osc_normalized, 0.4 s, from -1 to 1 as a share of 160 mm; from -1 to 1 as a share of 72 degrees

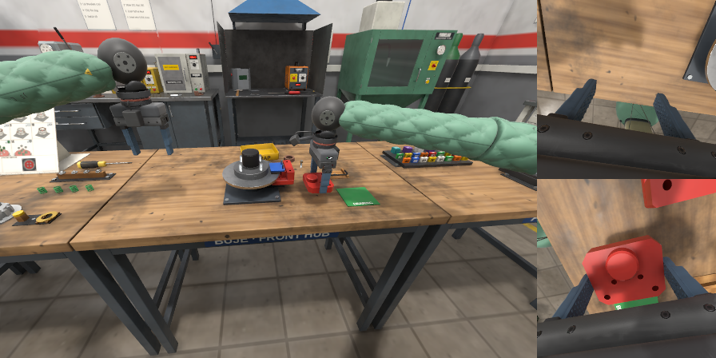R 667 -223 73, 0 0 -100, 100 -1 0, 92. L 683 258 192, 0 0 -100, -6 -100 0, 80. Base. Head -6 31. Camera 151 -10 408, 85 -9 -53, -10 -99 0

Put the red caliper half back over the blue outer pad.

[0.219, 0.267, 0.442, 0.000, 0.000, 0.000, -0.49, 0.001, 0.002, -0.001, 0.000, 0.000, 0.000, -0.46, 0.000, 0.000, 0.000, 0.000, 0.000]
